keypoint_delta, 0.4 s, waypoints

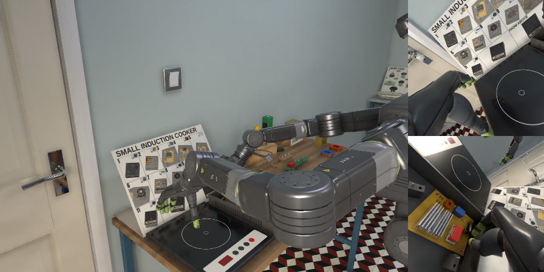R 79 570 1038, -18 97 17, -73 -1 -68, 0, tips 15 36 124, 16 58 126, 7 44 74, -10 40 66, -21 39 59. L -71 493 750, 0 100 0, 70 0 -71, 96, tips 15 12 123, 21 -106 124, 4 -106 125, -13 -107 122, -28 -104 102. Base. Camera 627, -1 32 95, 100 2 0

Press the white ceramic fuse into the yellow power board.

R490502489500500500500500500t500500500i500500500m500500499r500500500l501500500 L500500499499501501499501501 B500500500
